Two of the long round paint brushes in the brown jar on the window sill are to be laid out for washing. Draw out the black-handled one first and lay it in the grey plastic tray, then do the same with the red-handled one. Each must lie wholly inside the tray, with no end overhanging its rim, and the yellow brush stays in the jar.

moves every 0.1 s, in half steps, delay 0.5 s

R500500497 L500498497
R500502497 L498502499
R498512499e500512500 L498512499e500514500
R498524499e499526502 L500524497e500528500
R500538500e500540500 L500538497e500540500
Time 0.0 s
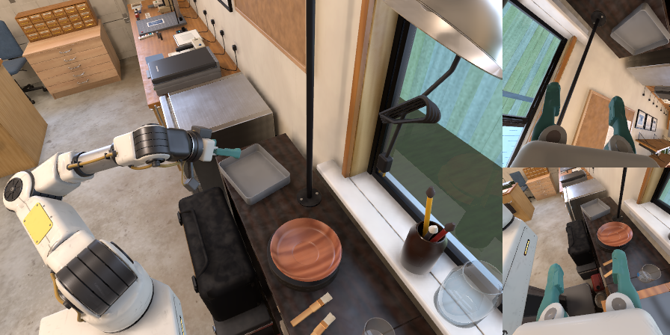C545 R494644284479545587596494526072e465559210 L469621392556562555424512564072e364612359

R501548498e508548494 L501548498e498544499
R501554498e514552491 L500554500e498548499
R500550497e508548494 L500548497e498546499
R500544497e501544498 L500542497e500544500
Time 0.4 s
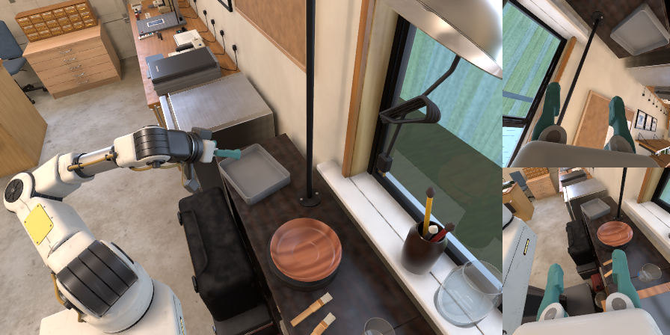C545 R494645284479545587596494526072e465560210 L468622392556562555424512564072e364612359

R500540497e495540503 L500538497e500542500
R498540499e496542505 L498540499e500544500
R498542499e499544502 L498542499e500544500
R498544499e501544498 L498544499e500544500
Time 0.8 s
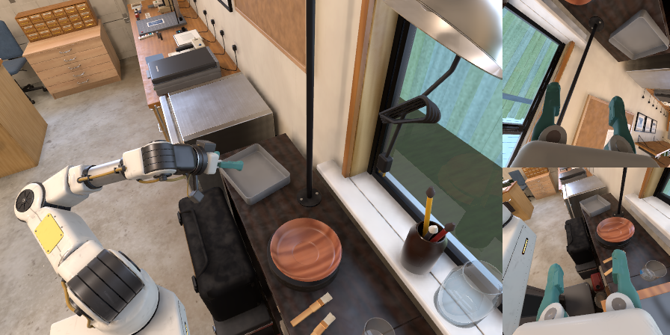C545 R494654284479545587596494526072e467569209 L468632392556562555424512564072e364621359

R501544498e501544498 L500544497e500544500
R501542498e499544502 L500540497e500542500
R500544497e499544502 L501542498e500544500
R498542499e497544503 L500540500e502544501
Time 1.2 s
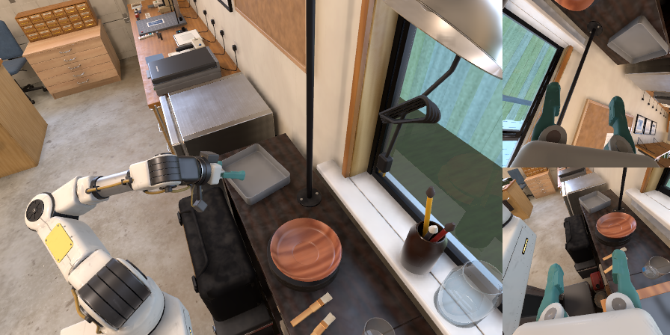C545 R494664284479545587596494526072e467578209 L468641392556562555424512564072e364630359

R498542499e499544502 L498544499e500546500
R501542498e499544502 L500542497e500544500
R500536497e491540508 L500536497e502542501
R500524497e485528511 L500522497e502532501
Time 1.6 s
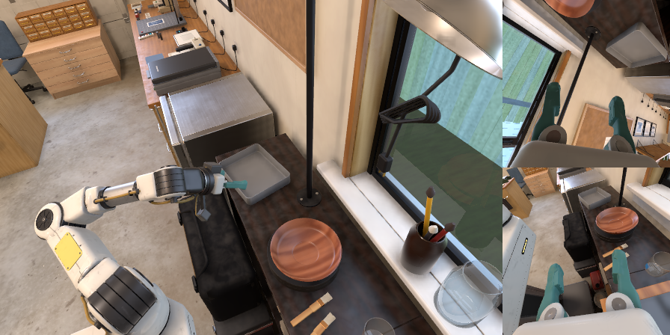C545 R494672284479545587596494526072e467587208 L468649392556562555424512564072e364639359

hold
hold
hold
hold
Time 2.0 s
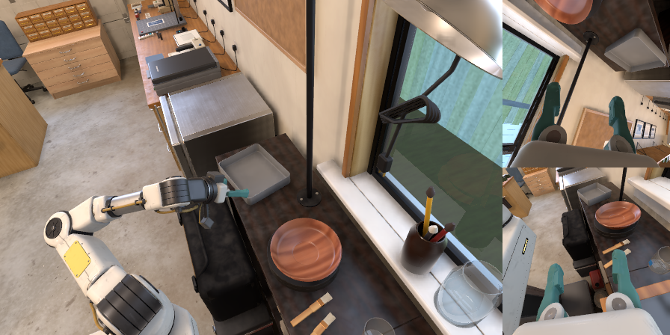C545 R494682284479545587596494526072e467596209 L468659392556562555424512564072e364648359

hold
L501500498
L507498495505504504500
L515498489509510508472
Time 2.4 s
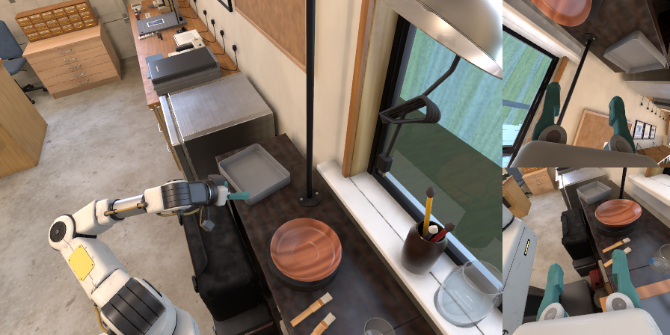C545 R494684284479545587596494526072e465599210 L468661392556562555424512564072e364651359

L527496478515518516500
L542496468520524523500
L558494455525532532500
L570492444525538541500
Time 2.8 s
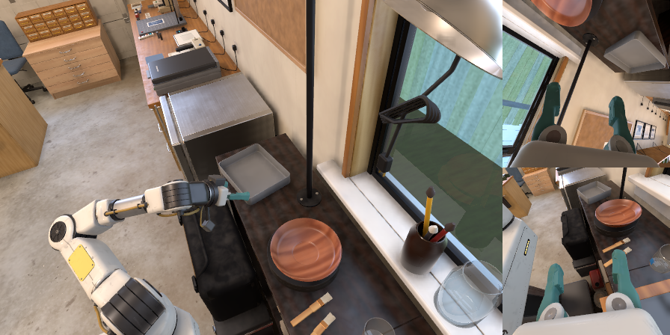C545 R494684284479545587596494526072e465599210 L469661392556562555424512564072e364651359

L575490436527542548500
L575492433529546549500
L571492435530550548500
L567494439531554546500
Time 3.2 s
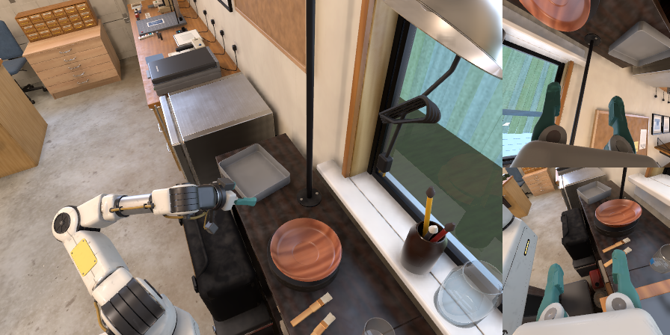C545 R494684284479545587596494526072e465599210 L475661387555563554433495574064e369647362

L563494446534556543500
L562496451537558540500
L562498453538560539500
L564498458541560536500
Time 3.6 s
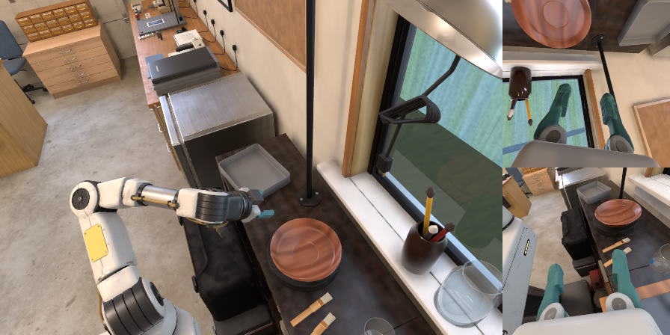C545 R495684284479545587596494526072e465599210 L488659377550569552459466585044e386631368

L567498460542560534500
L567500463543558533500
L569502464545558531500
L570502466547558528500
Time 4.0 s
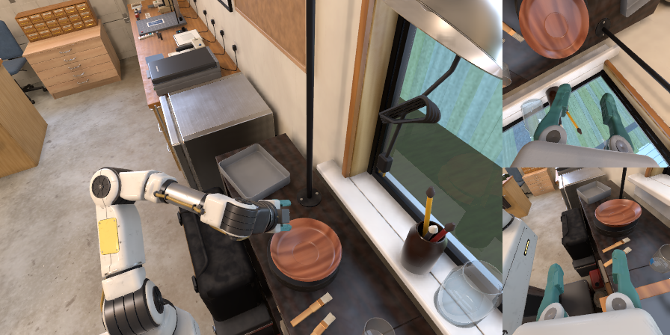C545 R495684284479545587596494526072e465599210 L502659366547572550507440580044e404622368

L570502469550556528500
L573502471550554528500
L578504472551552529500
L579506474553552528500
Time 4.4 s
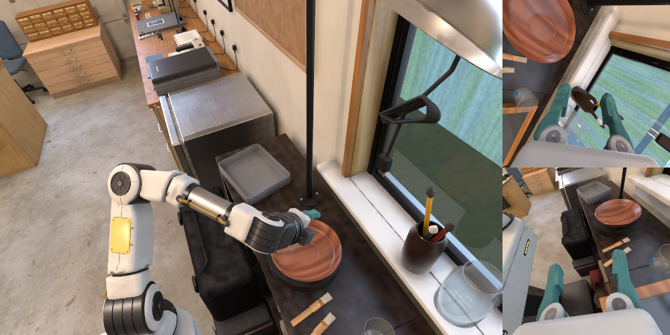C545 R495684284479545587596494526072e465599210 L517659357550569552555428543044e419616365

L581508475554552526500
L582508476556550528500
R497498500 L585508479557548526500
L587510480558546525500
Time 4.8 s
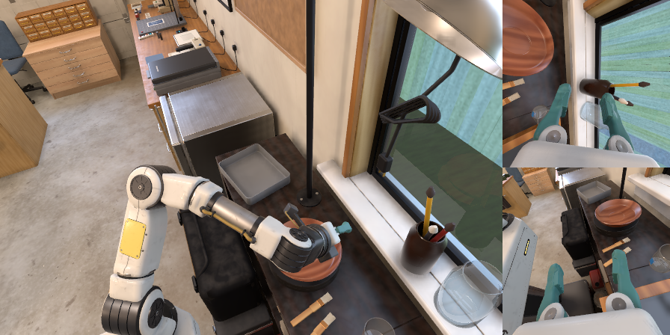C545 R495684284479545587596494526072e465599210 L532659351557562554577436494044e432614359

L584512486558542525500e562538475
L581512489557538523500
L569512497549532519500
L555512501541526517500
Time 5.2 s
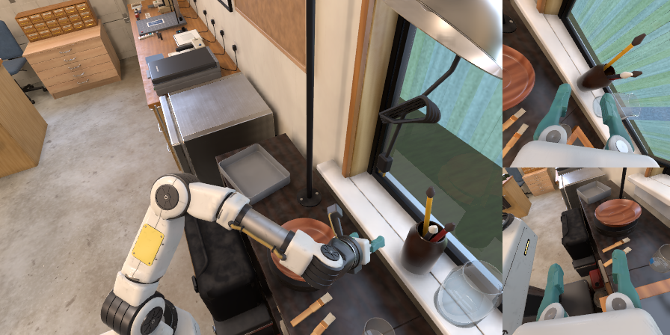C545 R495684284479545587596494526072e465599210 L549661345564553555576463447044e446615353

L536510505529518512500
L522508506519512509500
L509506508510506504500
hold
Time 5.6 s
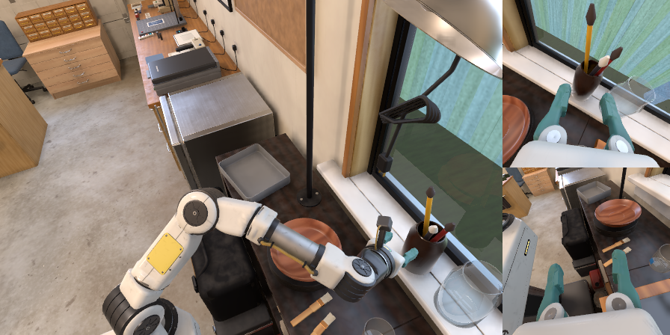C545 R495684284479545587596494526072e464599211 L564663343570545556563497422044e458622347

hold
hold
L497498500
hold
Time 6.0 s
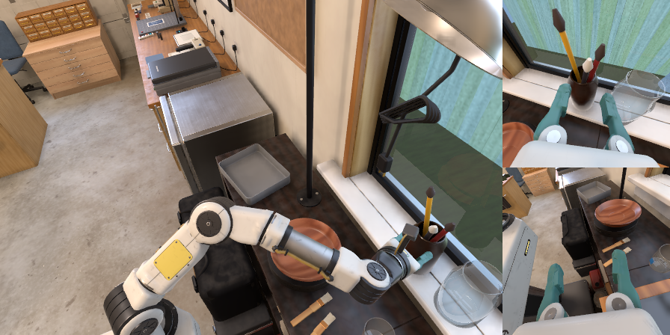C545 R495684284479545587596494526072e464599211 L574664343574539555550522417044e464626343

hold
L494496500
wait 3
L500500506498508499500
L504504511497518500500
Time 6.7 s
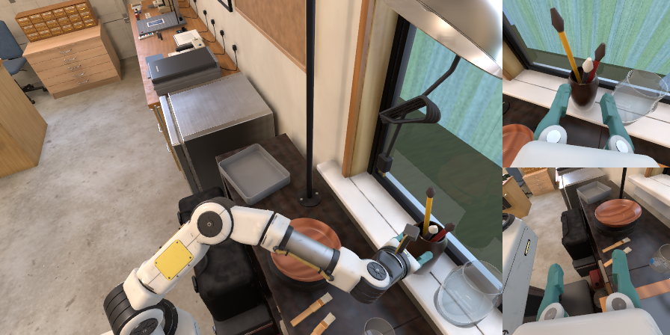C545 R495684284479545587596494526072e464599210 L574665343574539555550523416044e464626343

L510508522497532500500
L513510530496542499500
L518514534496546499500
L522516530494544500500
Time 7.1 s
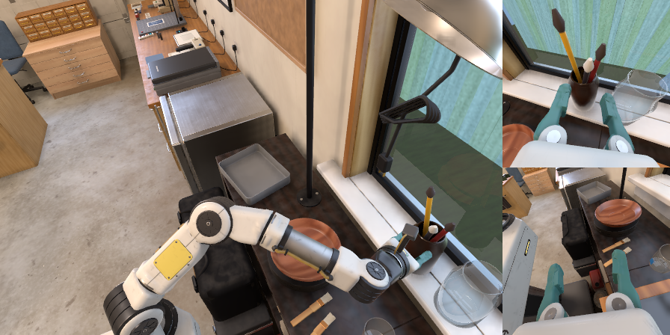C545 R495684284479545587596494526072e464599210 L574665343574539555550522416044e464626343

L524516524496534499500
L522512517498522499500e508528515
L515506508
hold
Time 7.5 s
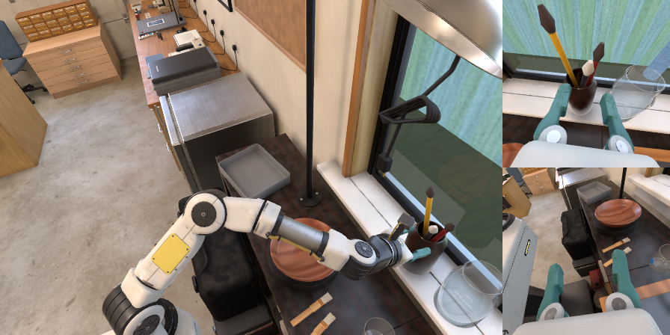C545 R495684284479545587596494526072e464599210 L576667348585540536530520407044e460626349

hold
hold
hold
L506504500
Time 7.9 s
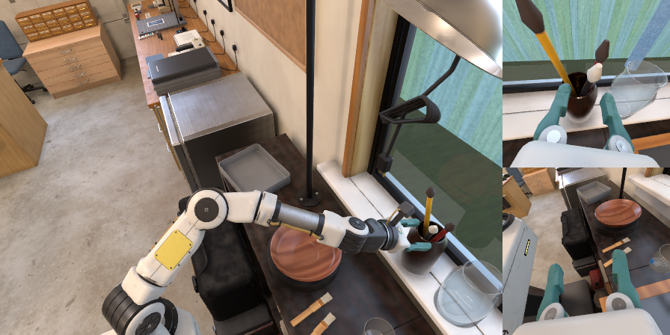C545 R495684284479545587596494526072e464599210 L581670352590540518511519402044e459630354

L514508502504502498500
L519510503
L516510503505500497500
L509504502504500498500
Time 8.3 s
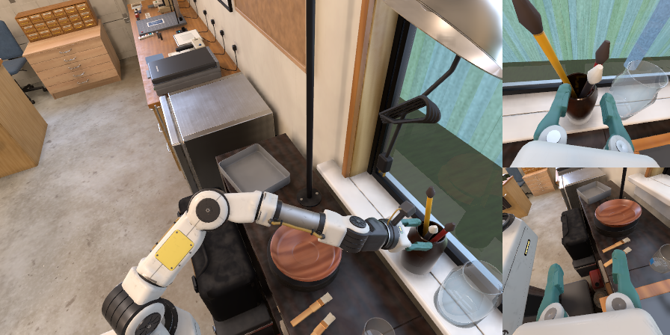C545 R495684284479545587596494526072e464599210 L582670352590540517510519402044e459631354

L503500500
hold
hold
L497498500500500500460
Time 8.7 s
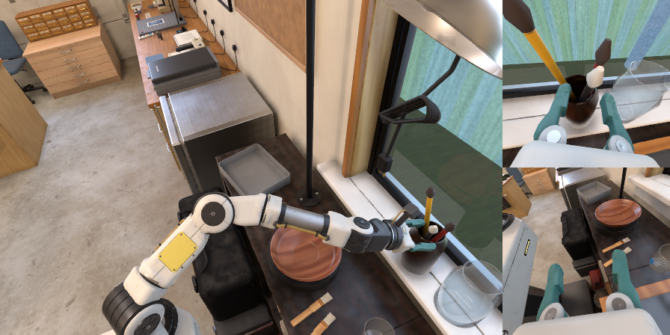C545 R495684284479545587596494526072e464599210 L585672353590539517510520403044e462633353

L497498500500500500460
L497498500500500500460
hold
hold
L496498499500500500468
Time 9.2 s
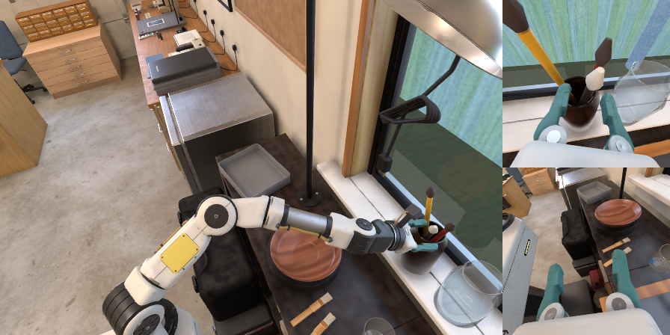C545 R495684284479545587596494526072e464599210 L586672353591538518510522403044e463635353

hold
hold
L498498499
hold
hold
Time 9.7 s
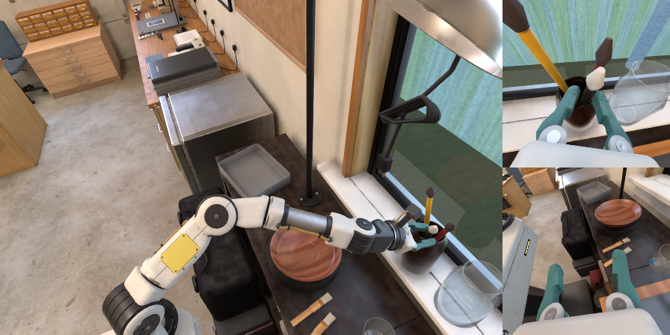C545 R495684284479545587596494526072e464599210 L586673353591539518510522403011e463635352

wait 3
L497484497
L495470493
L495448488
L493430483
L493414481e490466484
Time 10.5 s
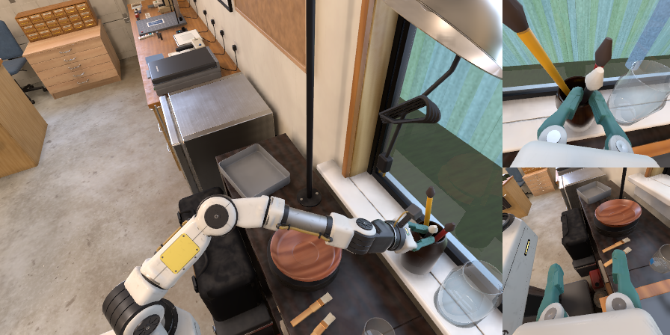C545 R495684284479545587596494526072e464599210 L586673353591539518510522403010e463635352

L493406478e491470486
L493402478e492476485
L494396476e495478482
L493392475e497482482
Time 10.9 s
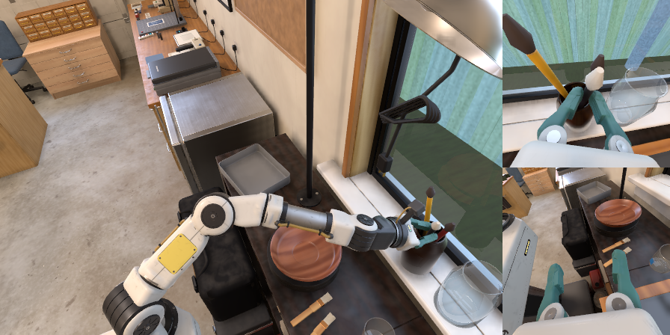C545 R495684284479545587596494526072e464599210 L586666352591539518510522403010e462631351

L486392474503498500500
L452408476516492503500
L412432482527488508500
L381468493539482516500
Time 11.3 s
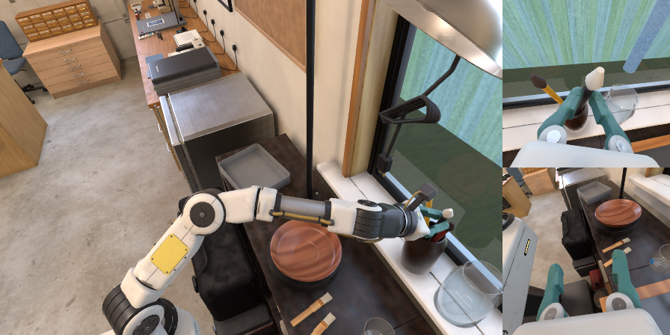C545 R495684284479545587596494526072e465599210 L585650348590539518510522403010e460624348

L366500507544480523500
L364528524544480528500
L369546537542482531500
L376558548539484534500
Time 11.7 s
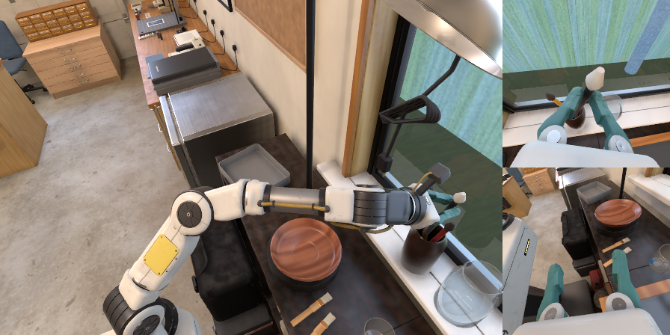C545 R495684284479545587596495526072e465599210 L579628343589539523512528405010e457618344

L380566557535486536500
L385572567529490536500
L391576572525492535500
L395578580522494535500
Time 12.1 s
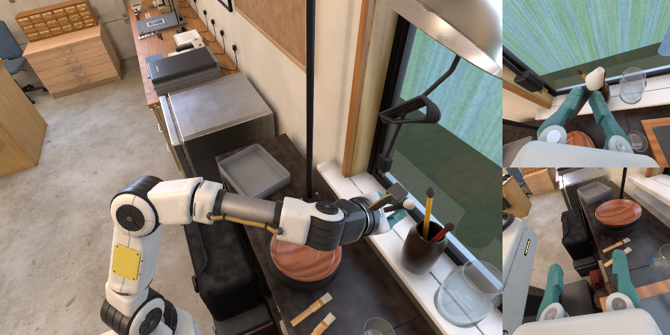C545 R494684284479545587596494526072e465599210 L553628344580541544516556419010e437601336

L402578584519496533500
L407580591515498532500
L412582593512502529500
L415582596510504528500
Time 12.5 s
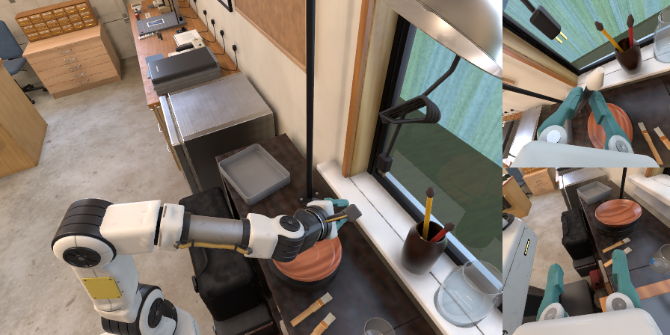C545 R495684284479545587596494526072e465599210 L531641356566545560506576436010e423594318

L420580597509504526500
L424578598506506524500
L427578601504508522500e478520616
L431576602504508520500e468530621
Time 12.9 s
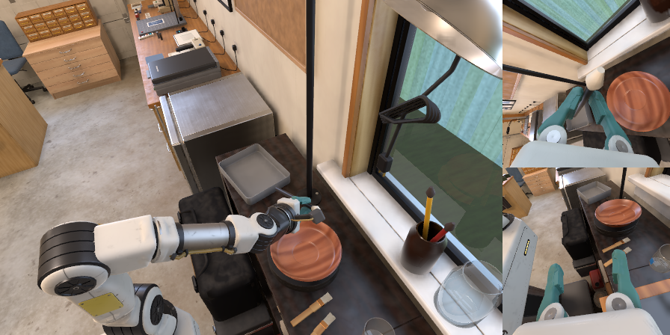C545 R495684284479545587596494526072e465599210 L513657372555550567489584446010e421594308

L432574605505508518500e465540616
L434574605503510518500e466548606
L436572606501512517500e464556596
L437572607501512514500e470560586
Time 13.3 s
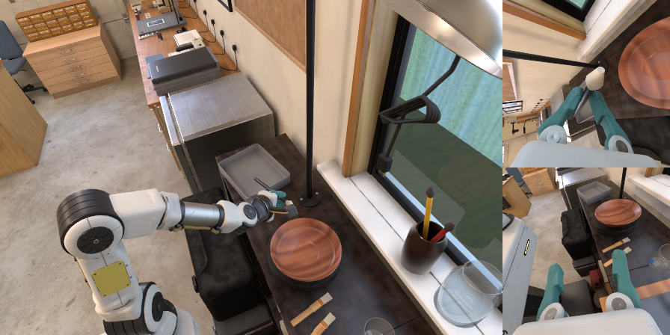C545 R495684284479545587596494526072e465599210 L498673392548556568472583452010e421594323

L439572609501512514500e481560574
L442570606501512514500e490560566
L444566600501510514500
L453558584501510511500
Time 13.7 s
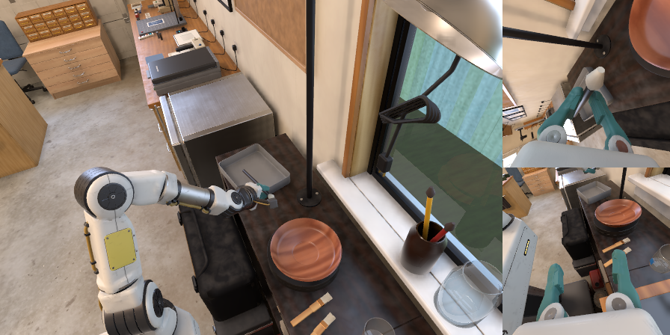C545 R495684284479545587596494526072e465599210 L487687411545560566460580455010e415601347

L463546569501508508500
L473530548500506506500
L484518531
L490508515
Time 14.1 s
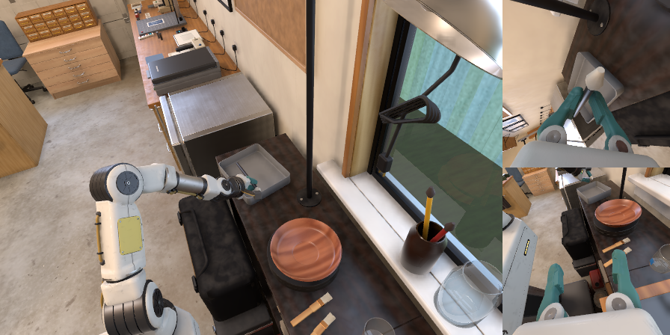C545 R495684284479545587596494526072e465599210 L474703435545565562447575460010e410614362

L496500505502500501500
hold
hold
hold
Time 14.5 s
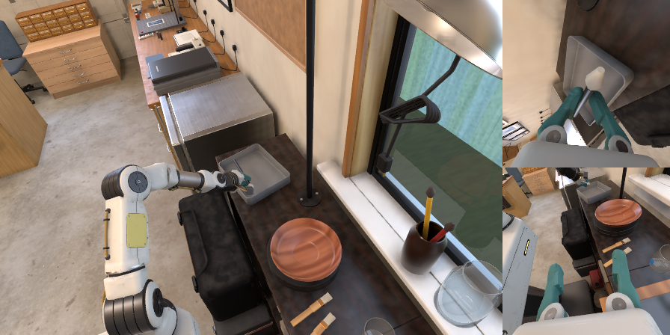C545 R495684284479545587596494526072e465599210 L468712448544567559441571463001e408624371

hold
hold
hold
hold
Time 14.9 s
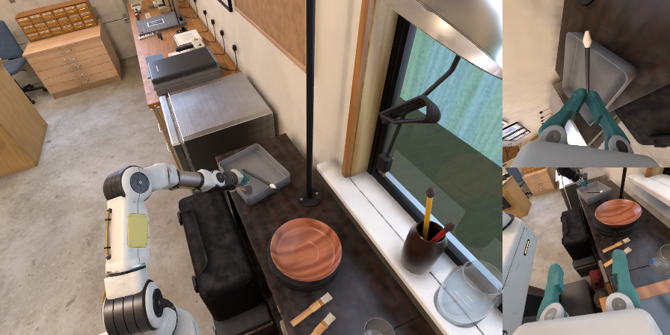C545 R495684284479545587596494526072e465599210 L467713449544567559440571464000e408626372

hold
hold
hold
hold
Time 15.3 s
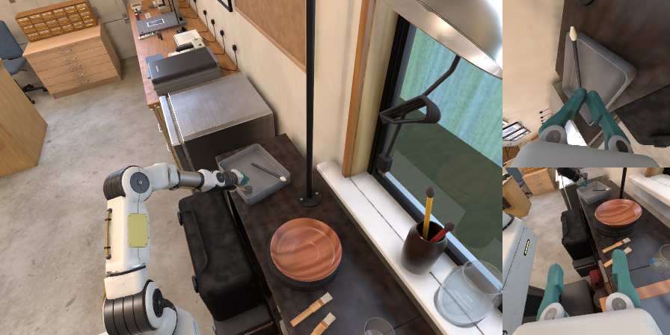C545 R495684284479545587596494526072e465599210 L467713449544567559440571464000e408626372

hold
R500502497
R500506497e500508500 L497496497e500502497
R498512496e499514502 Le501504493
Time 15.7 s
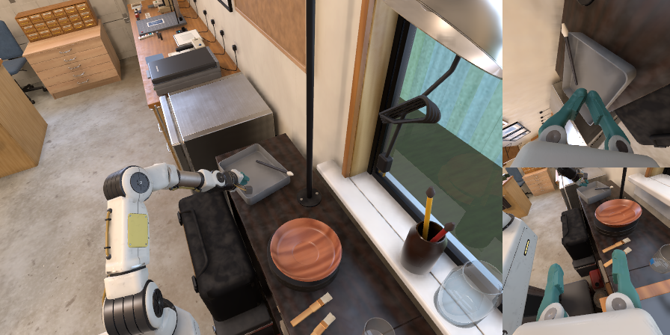C545 R495684284479545587596494526072e465599210 L467713449544567559440571464000e408626372

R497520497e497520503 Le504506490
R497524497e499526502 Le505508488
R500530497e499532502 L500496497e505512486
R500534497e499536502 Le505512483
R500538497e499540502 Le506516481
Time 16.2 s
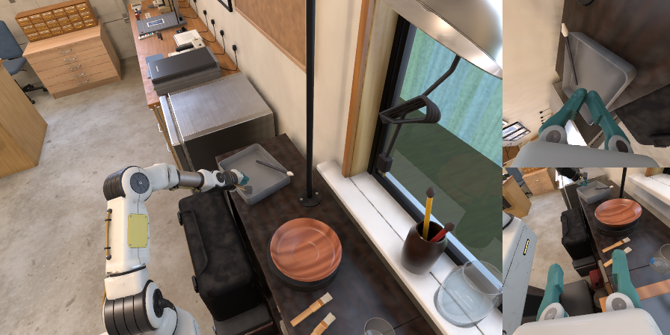C545 R495685284479545587596494526072e465600210 L467713449544567559440571464000e408626372

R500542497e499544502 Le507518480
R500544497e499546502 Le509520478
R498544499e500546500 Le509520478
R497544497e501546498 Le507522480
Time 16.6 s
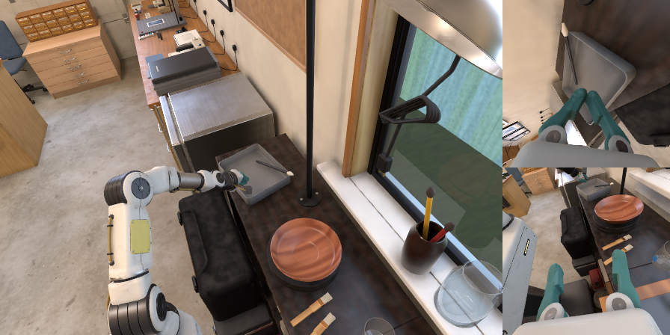C545 R495690284479545587596494526072e465605210 L467713449544567559440571463000e409628369

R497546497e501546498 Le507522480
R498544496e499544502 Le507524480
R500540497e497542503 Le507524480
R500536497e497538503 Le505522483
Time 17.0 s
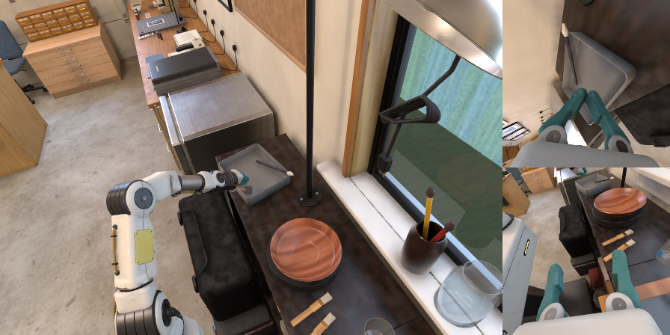C545 R495699284479545587596494526072e465613210 L467713449544567559440571464000e410631365

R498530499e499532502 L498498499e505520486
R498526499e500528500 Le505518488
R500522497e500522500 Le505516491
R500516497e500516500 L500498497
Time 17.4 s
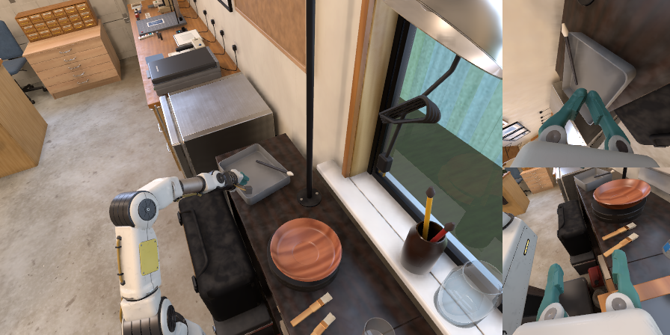C545 R494708284479545587596494526072e465623210 L467713449544567559440571464000e412635361

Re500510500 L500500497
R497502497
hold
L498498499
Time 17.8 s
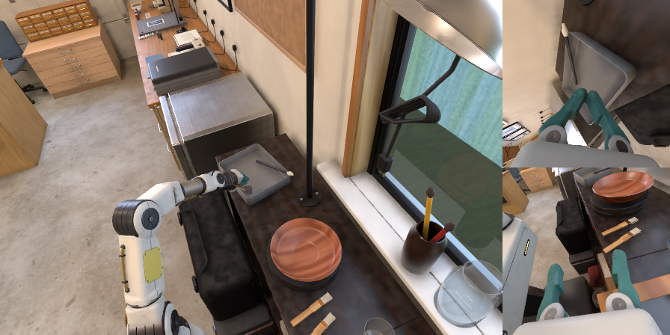C545 R495714284479545587596494526072e465629210 L467713449544567559440571464000e413639358

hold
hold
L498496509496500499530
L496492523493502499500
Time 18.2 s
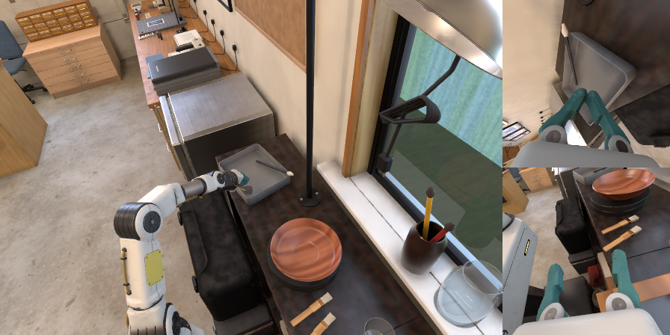C545 R494716284479545587596494526072e465632210 L467713449544567559440571463000e413641357

L494490543486506501500
L497488558482508503500
L513498573484502497500
L535512576489492488500
L558530561497484479500
